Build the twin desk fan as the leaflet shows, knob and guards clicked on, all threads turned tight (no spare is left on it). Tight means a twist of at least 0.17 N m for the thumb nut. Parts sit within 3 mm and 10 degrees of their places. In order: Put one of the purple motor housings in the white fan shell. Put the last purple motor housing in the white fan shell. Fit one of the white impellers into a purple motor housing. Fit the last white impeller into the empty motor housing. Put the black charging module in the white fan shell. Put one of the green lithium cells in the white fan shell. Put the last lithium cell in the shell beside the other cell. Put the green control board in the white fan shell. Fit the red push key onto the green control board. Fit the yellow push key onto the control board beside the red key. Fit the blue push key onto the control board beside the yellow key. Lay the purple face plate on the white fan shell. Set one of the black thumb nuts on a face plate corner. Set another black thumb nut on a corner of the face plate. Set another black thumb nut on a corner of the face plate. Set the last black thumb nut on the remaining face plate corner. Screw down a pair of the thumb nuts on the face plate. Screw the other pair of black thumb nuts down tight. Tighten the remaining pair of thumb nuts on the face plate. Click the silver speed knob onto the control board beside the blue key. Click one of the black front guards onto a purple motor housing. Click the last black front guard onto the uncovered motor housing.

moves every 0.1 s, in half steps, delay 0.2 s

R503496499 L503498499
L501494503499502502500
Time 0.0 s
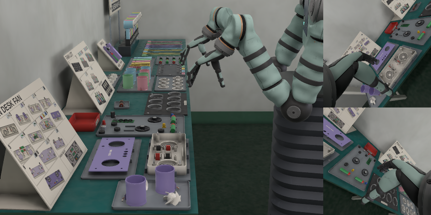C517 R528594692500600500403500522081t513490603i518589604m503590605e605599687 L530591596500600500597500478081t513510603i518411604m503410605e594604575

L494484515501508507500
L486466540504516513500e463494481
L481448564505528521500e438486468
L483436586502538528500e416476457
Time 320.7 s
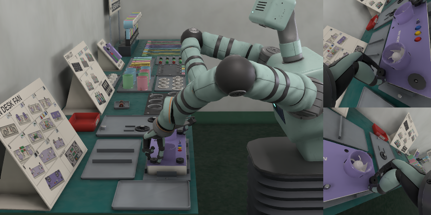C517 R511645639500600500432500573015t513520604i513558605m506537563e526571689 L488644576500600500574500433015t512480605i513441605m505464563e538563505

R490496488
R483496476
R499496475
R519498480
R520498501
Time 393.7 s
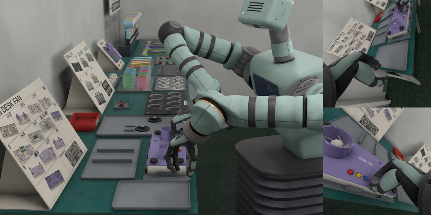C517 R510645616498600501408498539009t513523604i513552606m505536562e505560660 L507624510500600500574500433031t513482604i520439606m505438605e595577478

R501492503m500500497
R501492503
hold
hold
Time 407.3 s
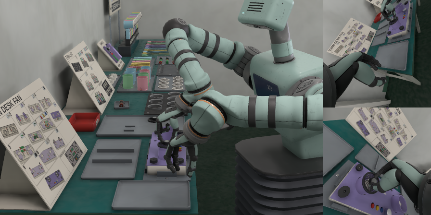C517 R498634587499600500402499522009t512524604i513553605m506538553e509557647 L508624509500600500574500433031t513482604i520439606m505438605e595577478

Rt500503499i500497499
Rt500499500i500501500
Rt500499500i500501500
Rt500498500i500502500
Rt500498500i500502500
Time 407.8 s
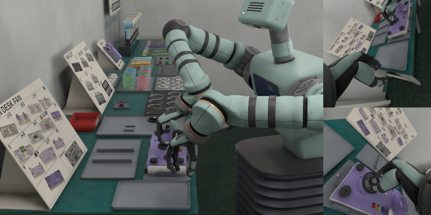C517 R498635587499600500402499522011t512523604i513554605m506538553e509558647 L508624509500600500574500433031t513482604i520439606m505438605e595577478

Rt500496500i500504500
R503498504t500496500i500503500
Rt500496500
Rt500496500
hold
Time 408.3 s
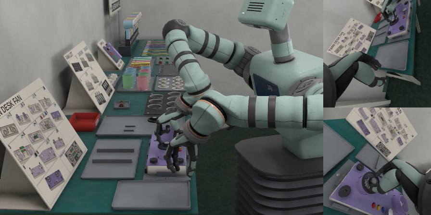C517 R499635587499600500402499522017t512519604i513558605m506538553e509557647 L508624509500600500574500433031t513482604i520439606m505438605e595577478

hold
Rt500499500
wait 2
R501482503t500501500
R501468503
R501470507m500499504
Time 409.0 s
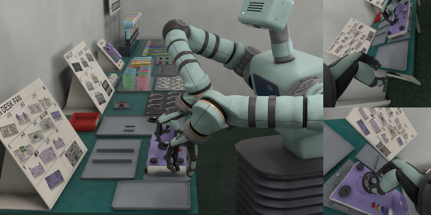C517 R499635587499600500402499522019t512517604i513559605m506538553e509558647 L508624509500600500574500433031t513482604i520439606m505438605e595577478

R501478516t500501500i500501500m500500505
R499486542m499500505
R495494572i500502500m499500505
R491498601i500501500m500500502e489500591
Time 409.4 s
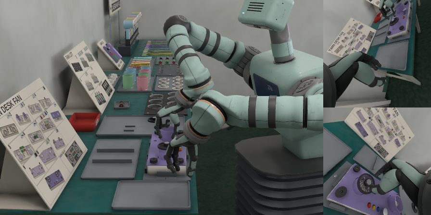C517 R498630588499600500402499522018t512518604i513559605m506537556e510554650 L508624509500600500574500433031t513482604i520439606m505438605e595577478

R489498618m500500502
R489498622m500500502
R491498623
R490498625
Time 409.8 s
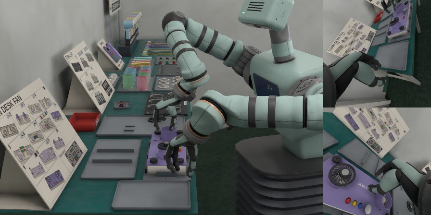C517 R496629608498600499402499522018t512518604i513561605m505537560e509552669 L507624510500600500574500433031t513482604i520439606m505438605e595577478

R490500625m500499501
R490510625
R490520625
R489524622501502498500e579520601
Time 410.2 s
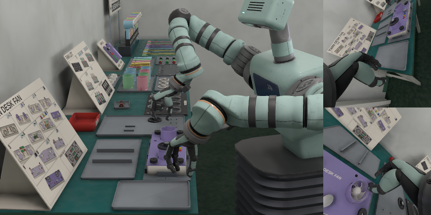C517 R494629638498600499402499522018t512518604i513561605m505537562e520555705 L508624509500600500574500433031t513482604i520439606m505438605e595577478

R488526620e588516588
R492528617e594552593
R491530619e600574589
R488530624503500499500
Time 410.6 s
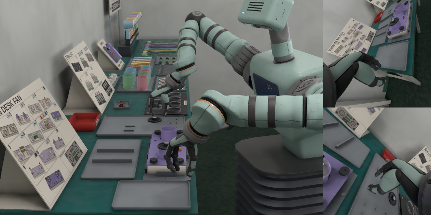C517 R491636664499600499402500522018t512518604i513561605m505536562e540563728 L508624510500600500574500433031t513482604i520439606m505438605e595577478

R490528625
R491528619e585522528
R492528608
R495522580
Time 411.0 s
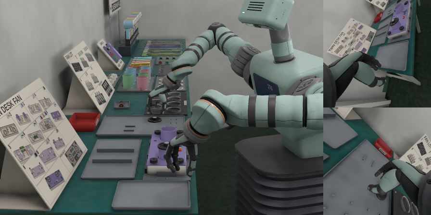C517 R489642688500600499402501522018t512518604i513561605m505536562e558573738 L508624510500600500574500433031t513482604i520439606m505438605e595577478

R497514550
R498506526
hold
hold
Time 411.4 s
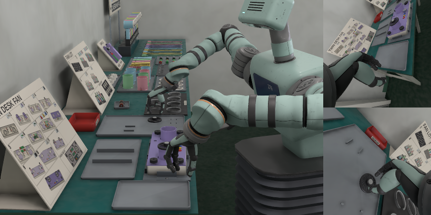C517 R488647706500600500402500522018t512518604i513561605m505536562e568574740 L508624510500600500574500433031t513482604i520439606m505438605e595577478

hold
hold
hold
hold
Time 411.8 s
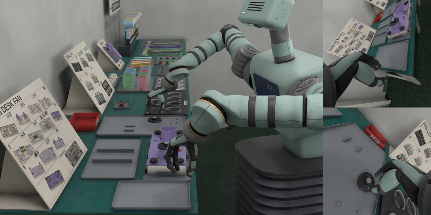C517 R488648707500600500402500522018t512518604i513561605m505536562e569574740 L508624510500600500574500433031t513482604i520439606m505438605e595577478

R501498498
R502498496
R501496498
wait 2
R501498498
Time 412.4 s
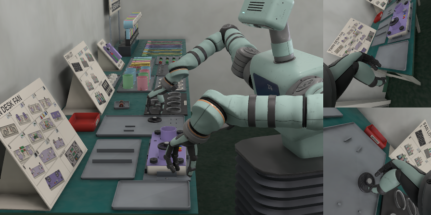C517 R488648707500600500402500522018t512518604i513561605m505536562e568574740 L508624510500600500574500433031t513482604i520439606m505438605e595577478

R499500497
R499508497
R501518498
R502520501
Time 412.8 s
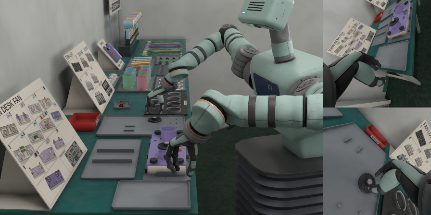C517 R487648706500600500402500522018t512518604i513561605m505536562e567574740 L508624510500600499574500433031t513482604i520439606m505438605e595577478

R502514501
R502506501
R503500499
hold
